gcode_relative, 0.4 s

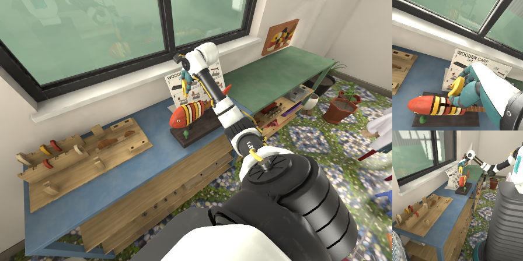R 561 -463 306, 8 21 -97, 93 -38 -1, 28, tips 15 17 124, 15 75 125, 6 45 63, -10 42 56, -22 42 51. Base. Head -43 49. Camera 49 -59 740, 48 -44 -76, -68 -73 0

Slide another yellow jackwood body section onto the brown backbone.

G91 G1 X-6.1 Y-14.9 Z-0.2 A0.0 B0.1 C2.2 S12.4
